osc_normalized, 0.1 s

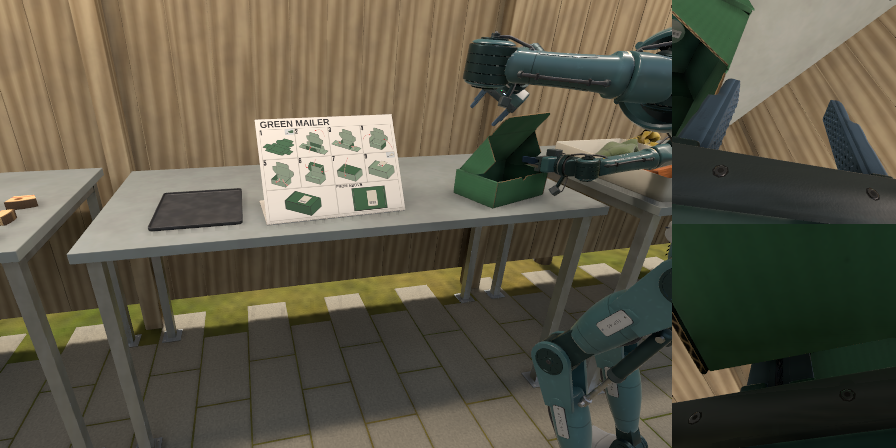R 526 -132 109, 99 -7 -11, 8 100 5, 2. L 517 131 286, 69 -16 -71, 69 44 57, 70. Base. Camera -286 1120 475, 78 -47 -42, -51 -86 1

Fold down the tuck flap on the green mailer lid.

[0.000, 0.000, 0.000, 0.000, 0.000, 0.000, 1.00, 0.025, -0.078, 0.056, 0.090, 0.051, -0.065, -0.28, 0.000, 0.000, 0.000]
